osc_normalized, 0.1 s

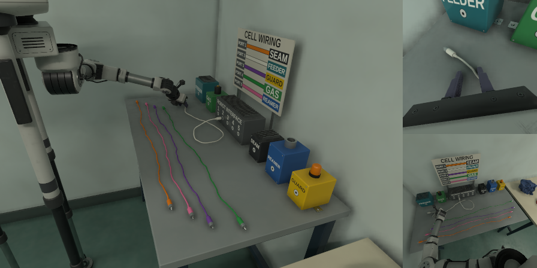R 857 277 18, 63 35 -70, 48 -87 0, 34. Base. Camera 190 -971 583, 48 74 -48, 85 -53 3

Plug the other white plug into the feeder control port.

[0.000, 0.000, 0.000, 0.000, 0.000, 0.000, 0.38, 0.000, 0.000, 0.000]
